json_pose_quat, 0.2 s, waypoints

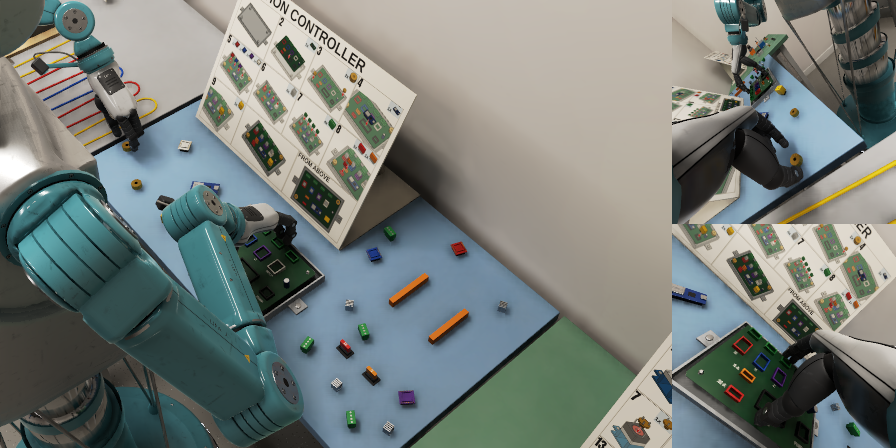R 358 -91 835, 1 1 -100, 100 0 1, 88, tips 16 -3 125, 21 100 125, 4 100 125. L 335 274 832, 0 -2 -100, -6 100 -2, 22, tips 15 -21 124, 15 -73 126, 6 -44 74. Base. Camera -85 -778 1917, 42 47 -78, 76 -65 1
{"right": {"position": [0.358, -0.091, 0.835], "rotation": [0.003, 0.706, 0.709, 0.008], "gripper": 0.088, "thumb": [0.016, -0.003, 0.125], "index": [0.021, 0.100, 0.125], "middle": [0.004, 0.100, 0.125]}, "left": {"position": [0.335, 0.274, 0.832], "rotation": [0.000, 0.030, -0.999, 0.012], "gripper": 0.022, "thumb": [0.015, -0.021, 0.124], "index": [0.015, -0.073, 0.126], "middle": [0.006, -0.044, 0.074]}, "base": [0.000, 0.000, 0.000]}

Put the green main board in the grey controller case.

{"right": {"position": [0.358, -0.091, 0.830], "rotation": [0.007, 0.708, 0.706, 0.008], "gripper": 0.074, "thumb": [0.015, 0.005, 0.126], "index": [0.021, 0.096, 0.127], "middle": [0.004, 0.098, 0.126]}, "left": {"index": [0.015, -0.073, 0.125]}, "base": [0.000, -0.001, 0.000]}
